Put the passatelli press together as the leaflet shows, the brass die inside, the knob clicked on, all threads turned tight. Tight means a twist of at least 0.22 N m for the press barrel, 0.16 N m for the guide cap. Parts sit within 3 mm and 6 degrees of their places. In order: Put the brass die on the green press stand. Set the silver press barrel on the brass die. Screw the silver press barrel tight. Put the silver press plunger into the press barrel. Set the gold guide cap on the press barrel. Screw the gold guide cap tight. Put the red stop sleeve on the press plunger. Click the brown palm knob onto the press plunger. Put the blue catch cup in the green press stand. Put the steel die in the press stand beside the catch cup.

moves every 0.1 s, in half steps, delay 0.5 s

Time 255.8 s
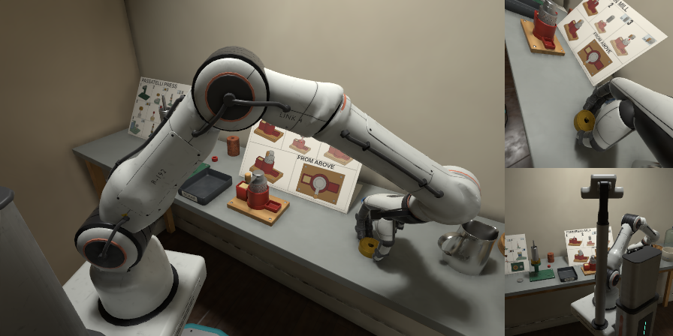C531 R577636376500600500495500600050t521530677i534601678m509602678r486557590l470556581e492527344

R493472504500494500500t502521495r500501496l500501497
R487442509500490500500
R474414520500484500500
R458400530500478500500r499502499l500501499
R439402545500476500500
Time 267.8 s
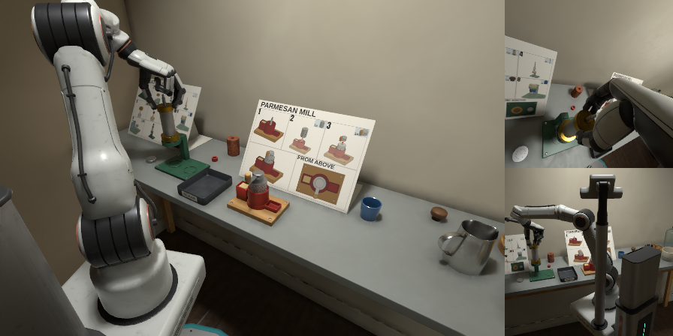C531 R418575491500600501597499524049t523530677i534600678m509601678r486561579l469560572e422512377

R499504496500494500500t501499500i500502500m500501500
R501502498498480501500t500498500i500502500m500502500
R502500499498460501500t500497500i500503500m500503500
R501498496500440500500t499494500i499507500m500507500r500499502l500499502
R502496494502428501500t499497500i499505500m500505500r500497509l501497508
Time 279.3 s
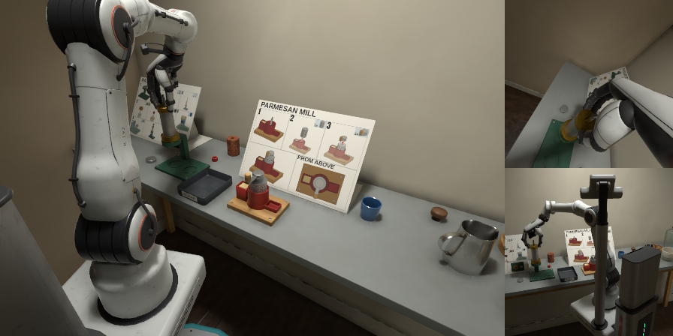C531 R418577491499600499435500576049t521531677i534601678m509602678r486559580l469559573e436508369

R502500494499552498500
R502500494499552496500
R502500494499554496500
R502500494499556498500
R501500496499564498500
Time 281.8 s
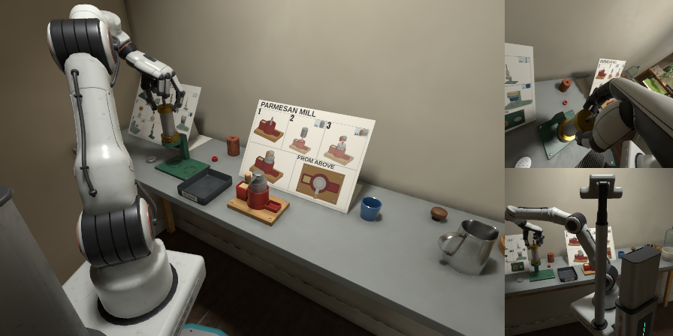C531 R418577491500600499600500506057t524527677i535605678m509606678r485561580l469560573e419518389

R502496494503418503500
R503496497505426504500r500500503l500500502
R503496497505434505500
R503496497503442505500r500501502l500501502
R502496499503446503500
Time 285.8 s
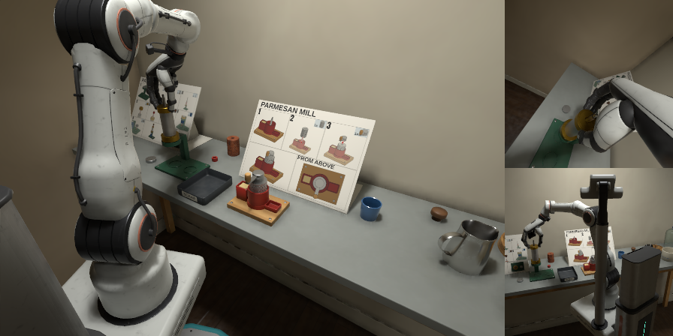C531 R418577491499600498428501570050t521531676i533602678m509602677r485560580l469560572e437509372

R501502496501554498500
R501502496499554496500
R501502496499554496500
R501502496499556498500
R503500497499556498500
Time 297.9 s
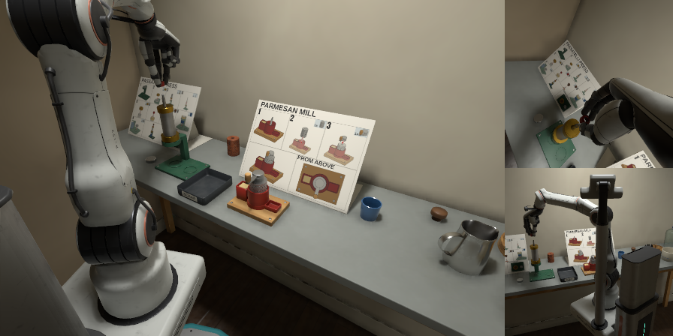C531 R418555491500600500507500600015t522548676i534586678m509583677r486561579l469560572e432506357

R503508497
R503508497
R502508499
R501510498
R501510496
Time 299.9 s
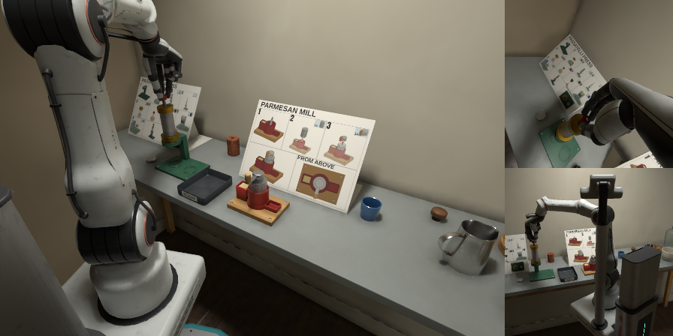C531 R418566490499600500507500600015t522548676i533586678m508583678r486561579l469560572e433506354

R502510499
R502510499
R501508498
R501508498
R501508496
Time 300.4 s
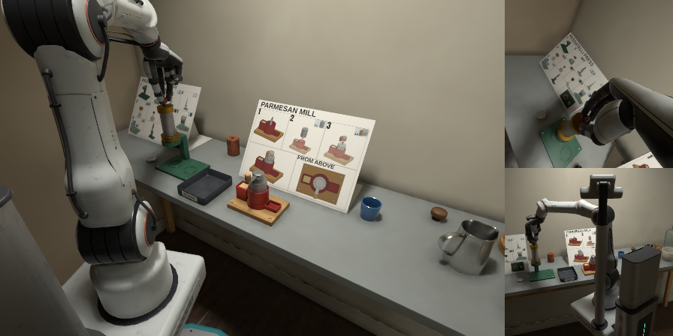C531 R418569490499600500507500600015t522548676i533586678m508583678r486561579l469560572e433505354

R501510496
R501510498
R501498498500500500500
R502498499
hold
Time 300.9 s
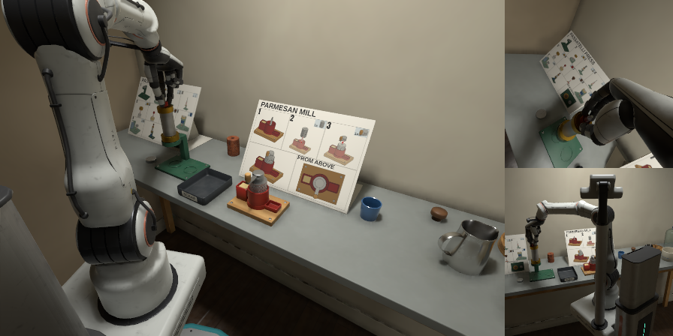C531 R418572491499600500507500600015t522548676i533586678m508583678r486561579l469560572e433506355

hold
Rt500510498
hold
hold
Rt500505498i500497499m500498499
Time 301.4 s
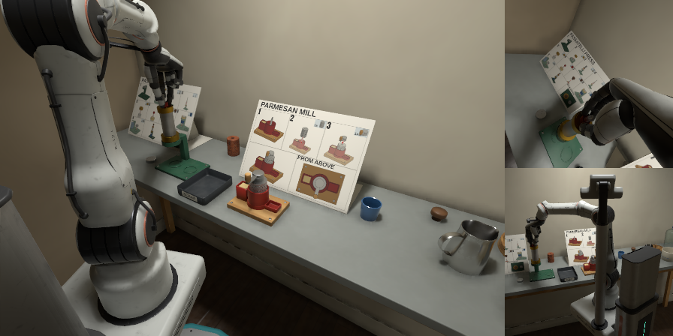C531 R418572491499600501507499600015t522548676i533586678m508583678r486561579l469560572e433506354

Rt500500499i500501500m500501500
Rt500499500
Rt500498500i500502500m500502500
R501498496t500498500i500502500m500502500
Rt500497500i500503500m500504500
Rt500494500i500506500m500509500r500499502l500500503
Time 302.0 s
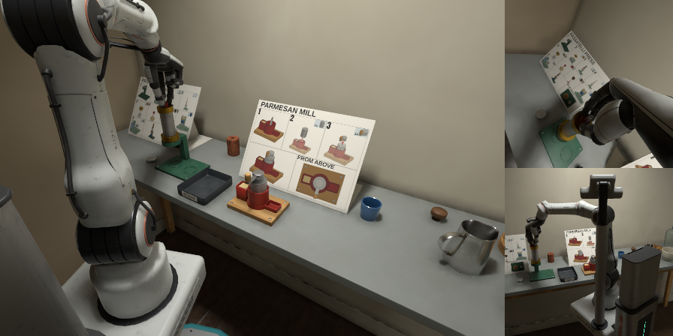C531 R418572491499600501507499600016t522547676i534586678m508584678r486561579l469560572e433505354

Rr500497509l501497507
Rr500498506l502495506
Rm501501500r500496506l501498506
Rr500497505l500501504
Rl500501504
Rr500500503
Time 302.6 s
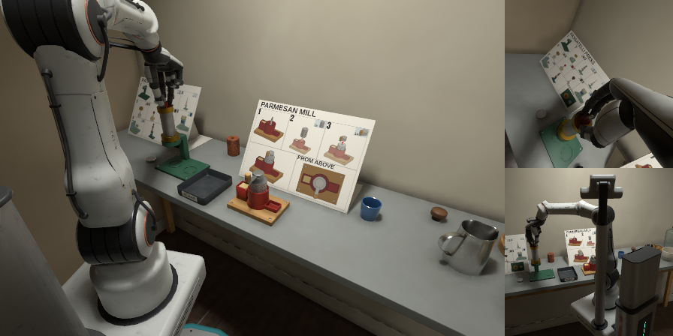C531 R418572490499600501507499600029t521541676i534592678m508591678r486560581l469560574e433505354

Rr500501502
Rr500501502l500499501
R502482499
R502454499t500498500i500502500m500502500l501499501
R505430497t500492500i500507500m500507500
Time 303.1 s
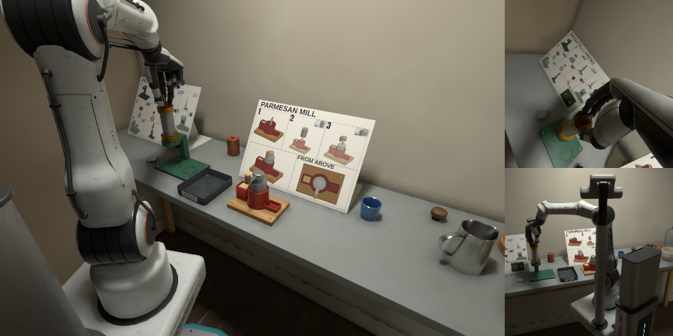C531 R418572490499600501507499600033t521539676i534594678m509594678r486556591l469557583e433505354

R512418493500502500500t500490500i500509500m500509500
R546442478500508500500
R589486457500516500500
R616516443498520499500
R623522439498522499500
R621524439498520499500
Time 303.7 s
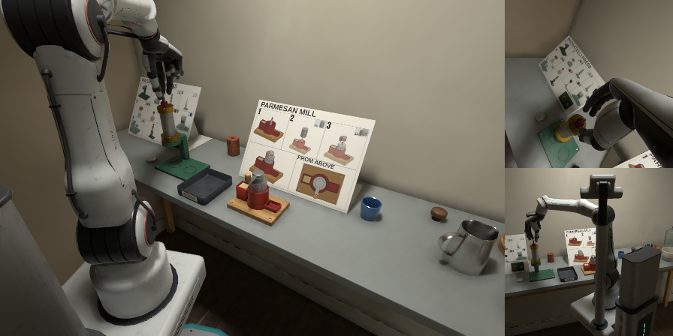C531 R419562490499600501507499600043t521534676i534599678m509599678r486557593l470555585e433505354

R621524439498520499500
R623524439499522498500
R621522440499522498500
R621522440499522498500
R623522439499522498500
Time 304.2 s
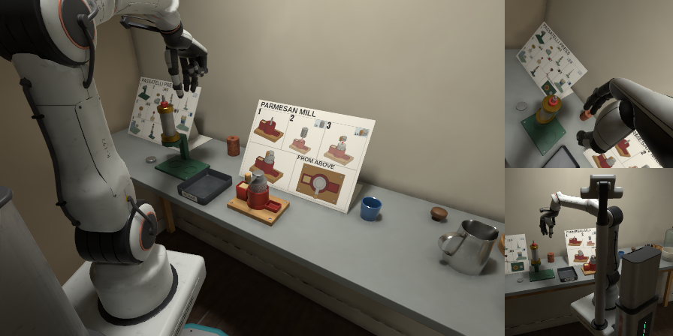C531 R445560478499600501523499597053t521529676i534603678m509603678r486557593l470555585e434505343

R623524441497520497500
R623526441497520497500
R623524439499522498500
R621524439499522496500
R623524441497522495500
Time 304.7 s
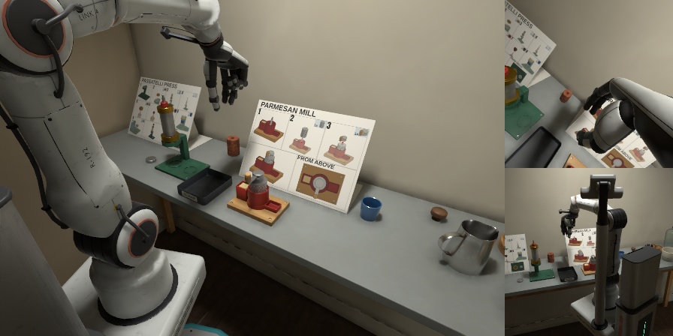C531 R481567460498600502544499590053t521529676i534603678m509603678r486557593l470555585e429506334

R620524442497522497500
R620524442499522498500
R621524440499522498500
R621524440499522498500
R623524441497520495500
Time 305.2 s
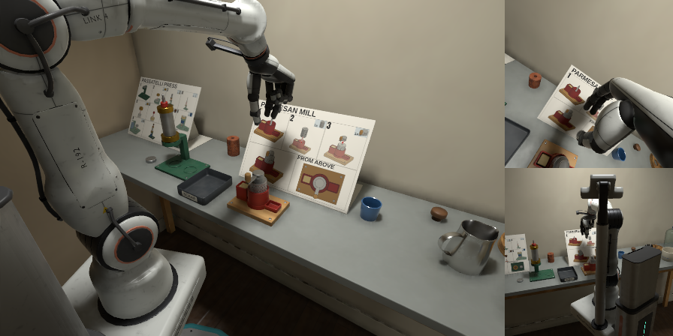C531 R511573446499600501559500581053t521529676i534603678m509603678r486557593l470555585e428505338

R623524441499520496500
R620524442499522496500
R625524448499522498500
R628524457499522498500
R630524468497522495500
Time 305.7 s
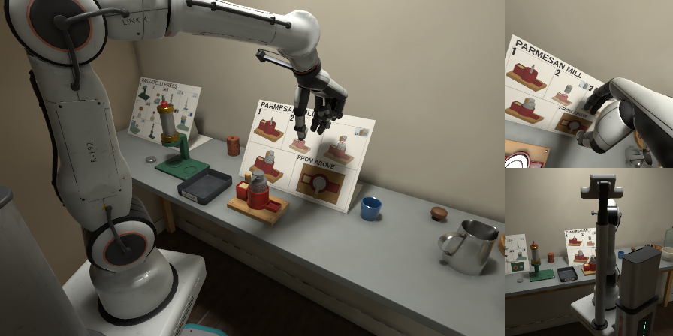C531 R544579430498600501574501568053t521529676i534603678m509603678r486557593l470555585e437505347

R631524477497522495500
R633524484499522496500
R635524486499522496500
R629524486499520496500
R620526488500520494500
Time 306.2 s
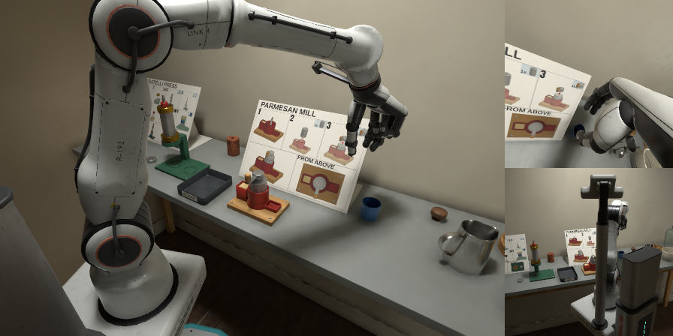C531 R578585417498600501585501552053t521529676i534603678m509603678r486557593l470555585e457509355

R611540488500520494500
R601566489499522496500
R582590488499522496500
R555602490499518496500
R531592492502514494500
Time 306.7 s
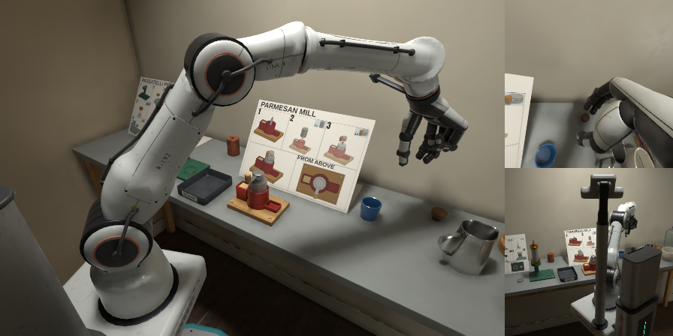C531 R617593412498600500594502533053t521529676i534603678m509603678r486557593l470555585e490528364

R518570495502510494500
R509542496499508496500
R502518501
R499504502
hold
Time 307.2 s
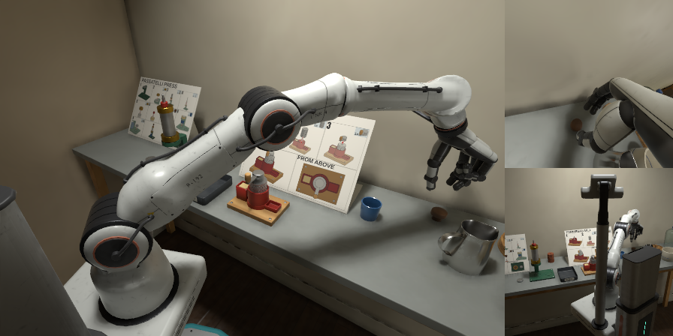C531 R635613409498600500599502517053t521529676i534603678m509603678r486557593l470555585e505546367

hold
hold
hold
R496496501
hold
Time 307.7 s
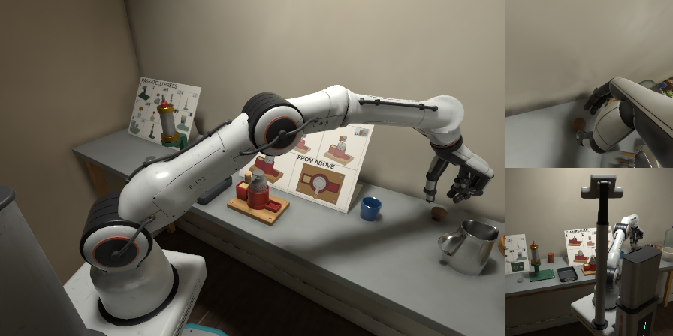C531 R638621408500600500599500512053t521529676i534603678m509603678r486557593l470555585e507549368

R496498501
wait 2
R502514492
R506532487
R505544489
R501538496
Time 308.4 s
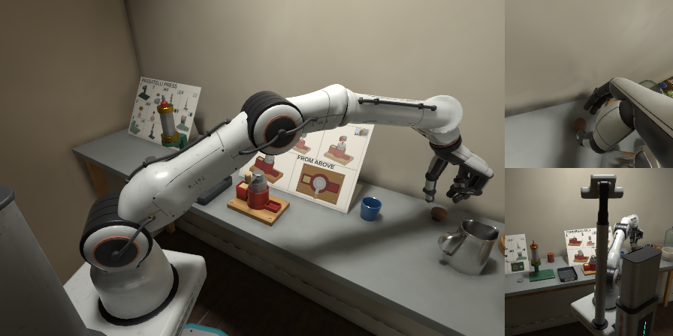C531 R637621409500600500599500512053t521529676i534603678m509603678r486557593l470555585e507549368

R499532498
R499526498
R497514497
hold
hold
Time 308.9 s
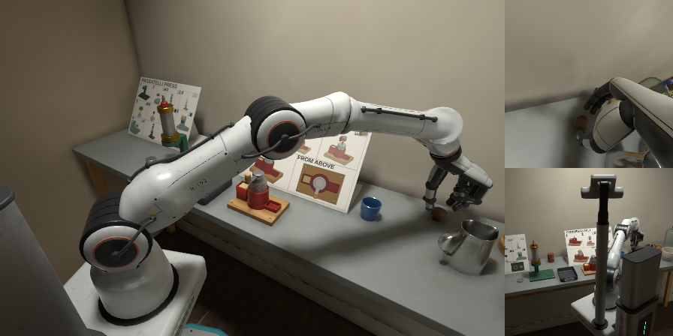C531 R639628407500600500599500513053t521529676i534603678m509603678r486557593l470555585e508551368

R498496499t500502500i500498500m500497500
Rt500508500i500493500m500492500
Rt500511500i500489500m500488500
Rt500510500i500489500m500488500
Rt500509500i500489500m500490500
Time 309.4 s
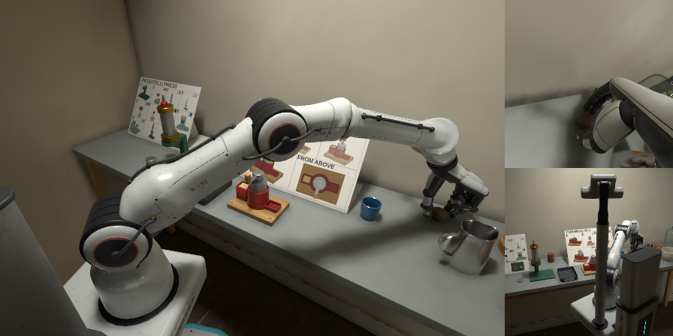C531 R639633407500600500599500512053t521529676i534603678m509603678r486557593l470555585e509552368

Rt500502500i500499500m500499499
Rt501515496i499496498m499495497r500501497l500501497
Rt503527491i498491496m499490494r500500496l501500496
Rt503528490i498487495m499487494r500500496l501501496
Rt502529491i498484496m499484494r500500496l501501496
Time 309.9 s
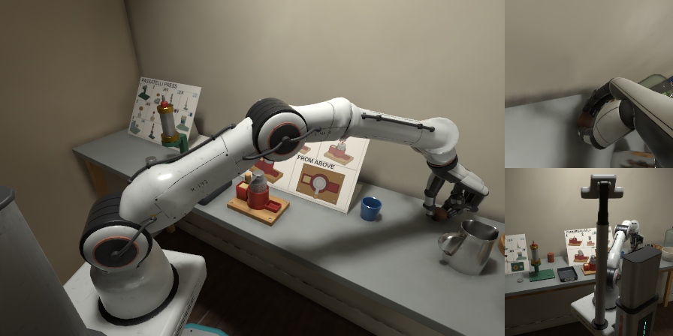C531 R639633407500600500599500512033t521538677i534593678m509592679r486557593l470555585e509552368

Rr500500496
Rr499501496l500500497
Rr499501496l500500497
R498494499
R491472502500496500500i497485495r500501496l500501497
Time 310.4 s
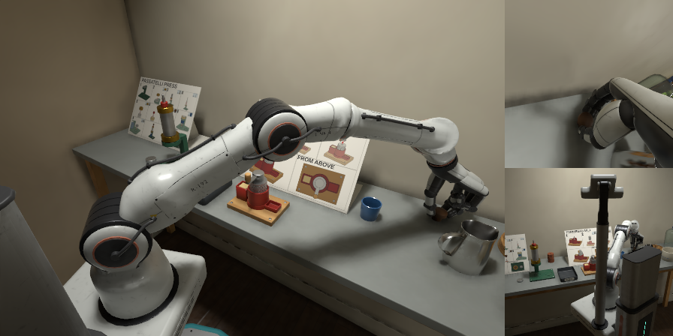C531 R639633407500600500599500512030t522541676i534593677m509592677r486557589l470556580e509552368

R484442504500492500500
R471412506500488500500
R454398510500484500500r500502499l500501498
R434394513500482500500
R415402513501480502500
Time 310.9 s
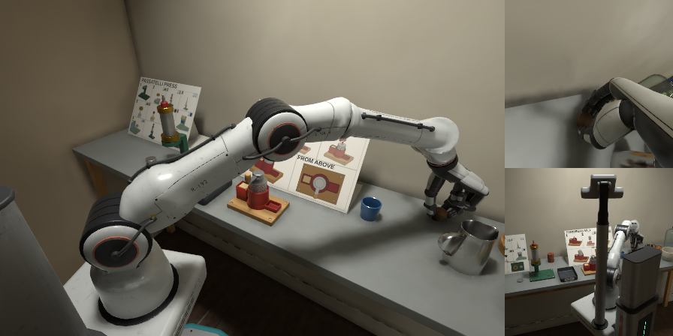C531 R639633407500600500599500513030t522540676i534592678m508591678r486557583l470557576e509552368

R399418513501480502500r499502499
R386432514501478502500
R377450515499478504500
R371462516499480504500
R372468520501480504500
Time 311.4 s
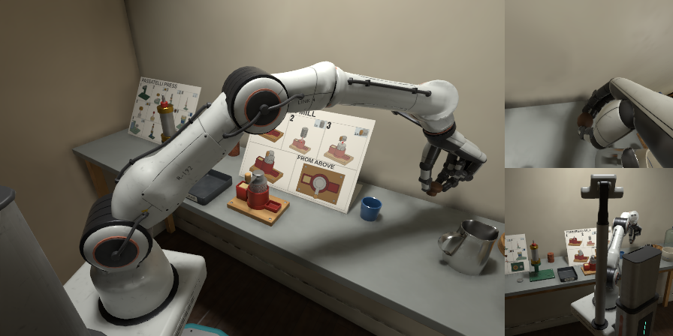C531 R624606410501600500596499528030t522540676i533592678m508590677r486560580l469559572e495533365

R369468523501480504500
R372466528499480504500
R376466534498480506500
R377468540500478506500
R377468544501478504500t501529491m500486495
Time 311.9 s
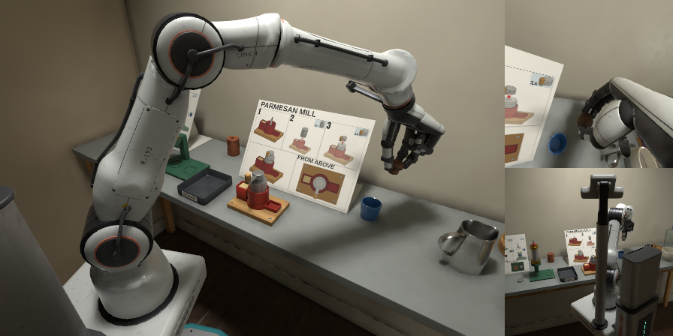C531 R595594413502600500590498544030t522540676i533592678m508590677r486561580l469559572e474516360

R380468549499480504500
R381468554499480504500
R382468556499480504500
R382468556501480504500
R382468556501480504500
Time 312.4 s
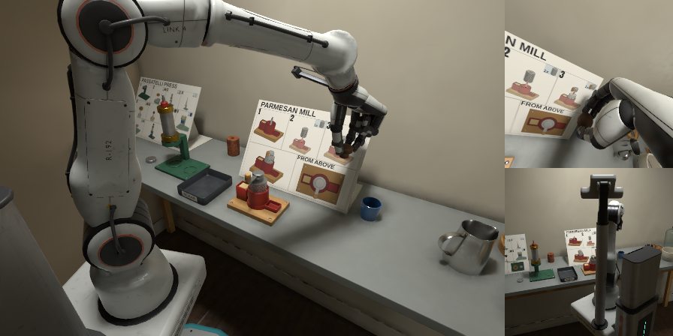C531 R562585422502600500580498560030t522540676i533592678m508590677r486561580l469559572e449507352

R384468557501480504500
R386468557501480504500
R384468559499478504500
R384468557499480504500
R384468557501480504500
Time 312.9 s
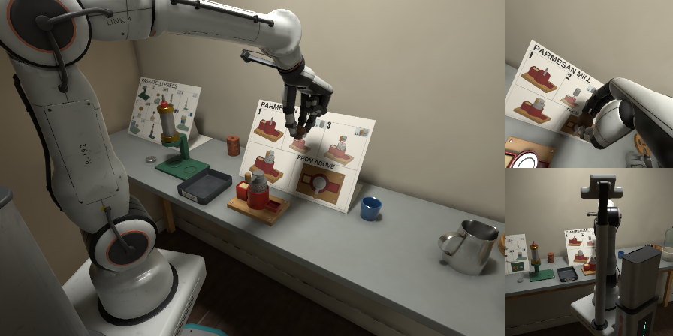C531 R530577437502600500567499574030t521540676i533592678m508591678r486561580l469559572e432505344

R384468557501480502500
R384468557501480502500
R384468559501478504500
R384468559501478504500
R384470559501480504500
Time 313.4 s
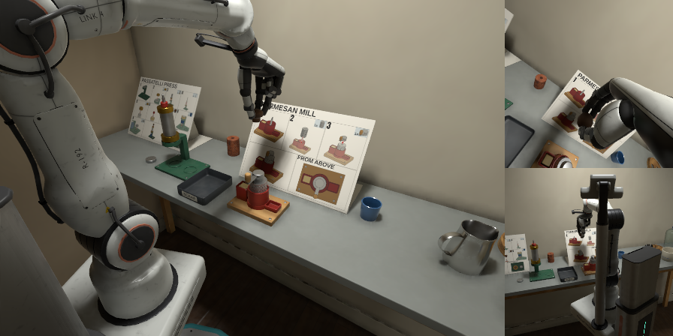C531 R498568452501600499553500585030t521540676i533592678m508591678r486561580l469559572e428506336

R382468558501480504500
R382468556501480502500t500529491
R384468557501480502500
R386468557501480502500
R389470556501480504500
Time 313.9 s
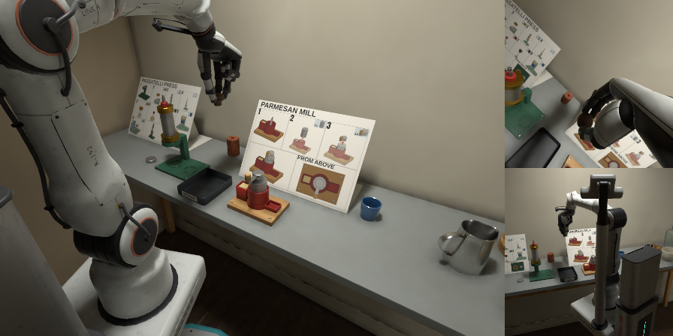C531 R464559469501600499534500594030t521540676i533592678m508591678r486561580l469559572e432505337

R396472552501482504500
R413478542501484502500
R438492528503488503500
R464506517503492505500
R485508508
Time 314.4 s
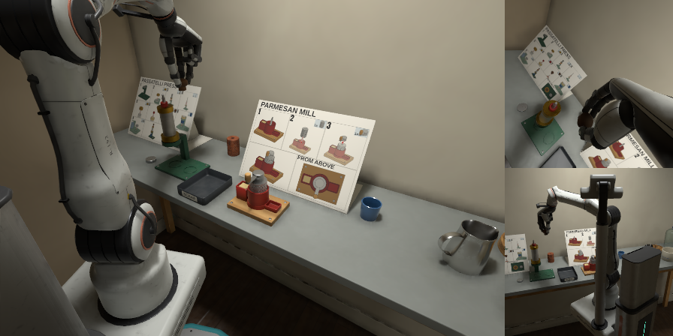C531 R436551482502600499518500598030t520540676i533592678m508591678r486561580l469559572e434505346

R498502501501500502500
R501498498
hold
hold
hold
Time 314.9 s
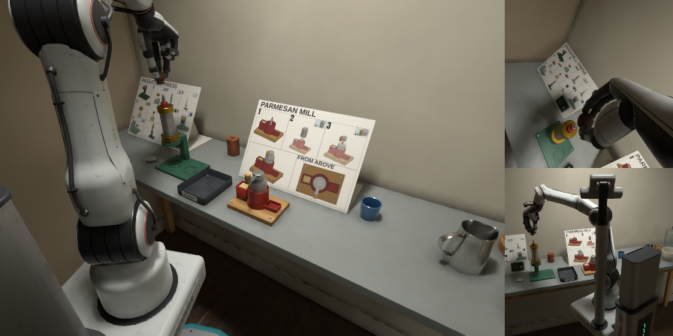C531 R418549491501600500507500600030t520540676i533592678m508591678r486561580l469559572e432506358

R503498497
R505498495
hold
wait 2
R502502499
R502506499
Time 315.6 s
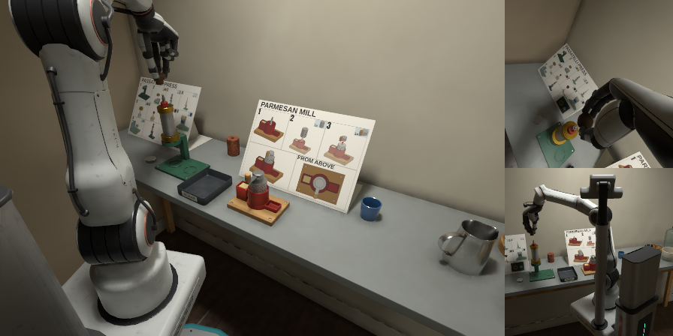C531 R418549491500600500507500600030t520540676i533592678m508591678r486561580l469559572e432506358

R501508496t503529491i498485495
R501508496498500499500
R501508496
R501510498
R501510496
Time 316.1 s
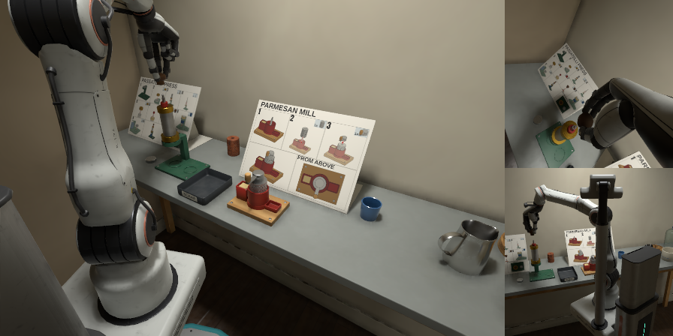C531 R418550491500600500507500600030t520540676i533592678m508591678r486561580l469559572e432506357

R503508497
R503508497
R501508498
R501508498
R501508498
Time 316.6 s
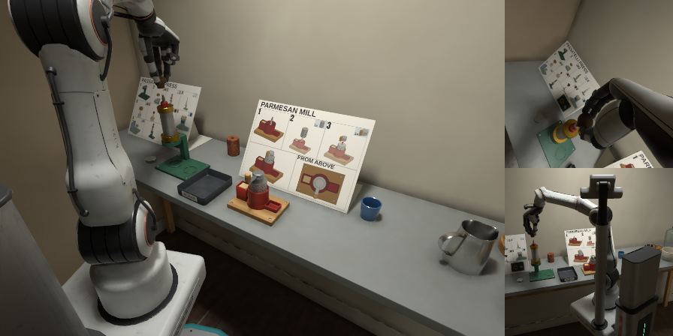C531 R418553491500600499507501600030t520540676i534591678m508591678r486561580l469559572e432506357

R502510499
R501510496
R501510496
R501508498
R502508499
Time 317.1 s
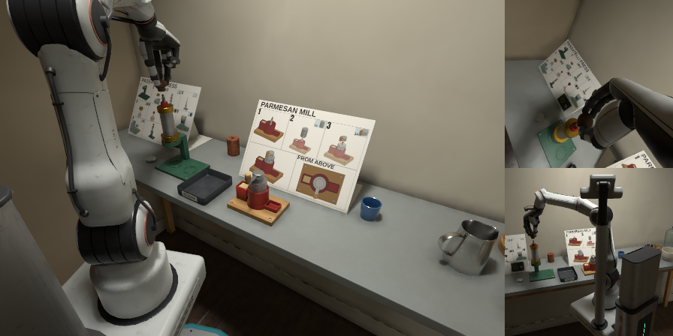C531 R418555491500600499507501600030t520540676i534591678m508591678r486561580l469559572e433506357

R502510499
R501510496
R501508496
R501506498500500500500
R501510498
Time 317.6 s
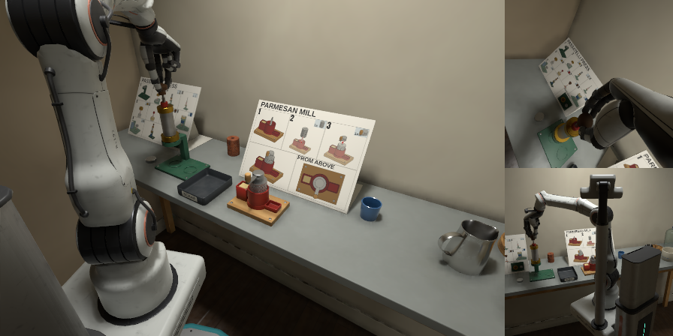C531 R418558491500600499507501600030t520540676i534591678m508591678r486561580l469559572e433506356

R501508498
R501498498
hold
hold
hold
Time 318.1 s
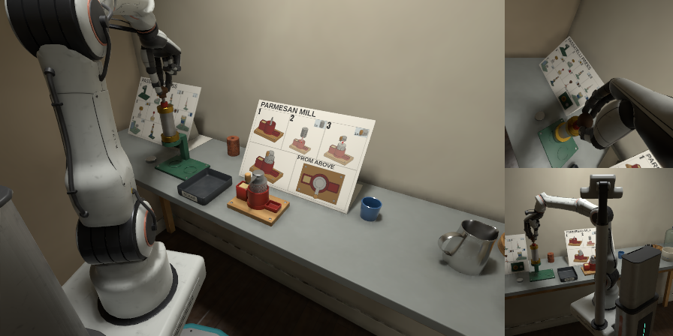C531 R418561491500600499507501600030t520540676i534591678m508591678r486561580l469559572e433506356

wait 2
R503504497
R503510497
R501514496
R501518498
R501522498
R502524499
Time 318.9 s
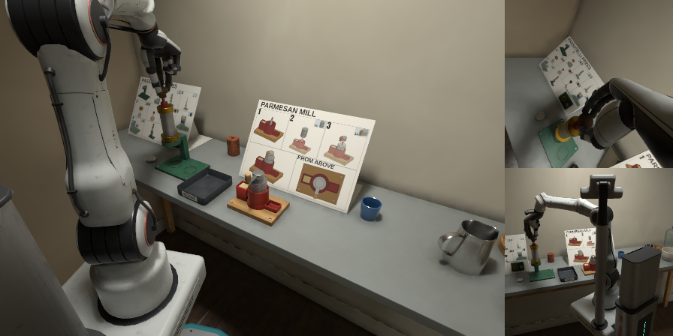C531 R418561491500600499507501600030t520540676i534591678m508591678r486561580l469559572e433506356

R502526499
R501526498
hold
hold
R502518499
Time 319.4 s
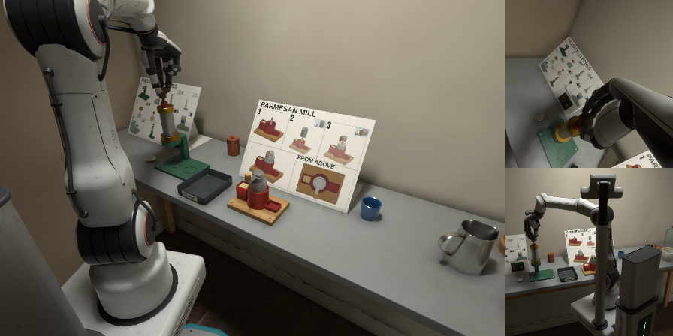C531 R418561491500600500507500600029t520540676i534591677m508590678r486561580l469559572e433506356

R502508499
R501498498
R501490498
R501486498
R501484496
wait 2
